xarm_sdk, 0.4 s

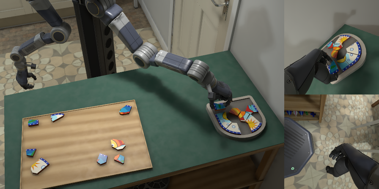R 171 -294 545, -56 0 -83, 83 0 -56, 32, tips 15 23 124, 21 70 125, 4 70 125, -12 70 122, -28 73 109. L 116 807 877, 1 0 -100, 62 -79 0, 27, tips 15 -18 124, 15 -73 125, 6 -45 63, -10 -43 56, -22 -42 51. Base. Camera 1100 989 1984, -59 -34 -74, -48 88 -2
right.set_servo_cartesian([171.1, -294.2, 544.5, -145.7, 0.2, 89.9])
right.set_gripper_position(279)
right.move_thumb(15.0, 23.3, 124.2)
right.move_index(20.9, 69.9, 125.5)
right.move_middle(4.1, 69.7, 125.4)
right.move_ring(-12.4, 70.1, 121.8)
right.move_little(-27.6, 72.6, 109.4)
left.set_servo_cartesian([116.0, 807.0, 876.9, 179.8, -0.2, 38.0])
left.set_gripper_position(235)
left.move_thumb(15.5, -17.6, 123.9)
left.move_index(15.0, -73.3, 125.0)
left.move_middle(6.4, -44.9, 62.6)
left.move_ring(-10.2, -42.9, 56.1)
left.move_little(-22.0, -41.5, 50.5)
base.move(0.0, 0.0, 0.0)

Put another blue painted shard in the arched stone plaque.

right.move_thumb(15.0, 22.7, 124.4)
right.move_index(20.9, 70.0, 125.5)
right.move_ring(-12.5, 70.0, 121.8)
right.move_little(-27.5, 72.5, 109.4)
left.set_servo_cartesian([116.1, 805.6, 873.6, 179.8, -0.1, 39.8])
left.set_gripper_position(104)
left.move_thumb(15.6, -29.0, 122.6)
left.move_index(16.3, -62.8, 123.5)
left.move_ring(-10.6, -42.3, 55.9)
left.move_little(-21.4, -41.1, 50.9)
base.move(-0.1, 0.1, 0.0)
